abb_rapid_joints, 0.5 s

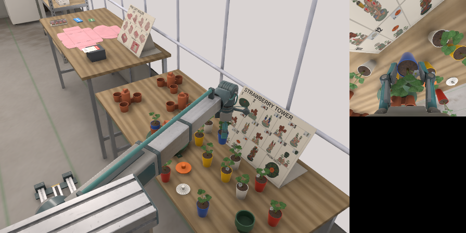R joints 69 91 157 191 0 -91 53, 338 -755 836, 0 0 -100, -84 54 0, 49. Torso joints 553. Base. Camera -490 -14 1729, 70 -40 -59, -51 -86 -2
MoveAbsJ [69.1,91.5,157.0,190.7,0.0,-91.3,53.3], vmax, fine, tool0;
g_MoveTo 48.5;
Set_torso [553.3];
Set_base [0.0,0.0,0.0];

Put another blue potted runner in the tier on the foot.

MoveAbsJ [61.6,96.4,155.3,188.0,0.0,-96.3,60.8], vmax, fine, tool0;
g_MoveTo 45.8;
